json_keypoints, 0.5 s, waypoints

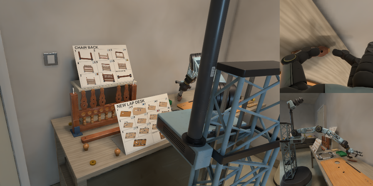R 996 -486 803, 60 -4 -80, 65 -56 51, 36, tips 0 -31 158, 30 125 157, 0 28 159, -30 123 158. Base. Camera -519 640 1469, 85 -38 -35, -39 -92 6
{"arm": {"points": [924.0, -481.8, 899.7, 977.2, -470.3, 789.1, 1013.9, -501.8, 817.8], "thumb": [0.0, -31.5, 157.8], "index": [30.3, 124.9, 156.8], "middle": [0.0, 28.0, 159.5], "ring": [-30.3, 123.5, 157.7]}, "base": [0.0, 0.0, 0.000]}

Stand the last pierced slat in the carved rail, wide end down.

{"arm": {"points": [914.8, -466.5, 916.0, 949.5, -474.6, 798.0, 998.7, -478.1, 826.4], "thumb": [0.0, -31.2, 157.5], "index": [30.3, 125.0, 156.7], "middle": [0.0, 29.0, 159.7], "ring": [-30.3, 124.4, 156.6]}, "base": [-0.2, 0.0, 0.000]}
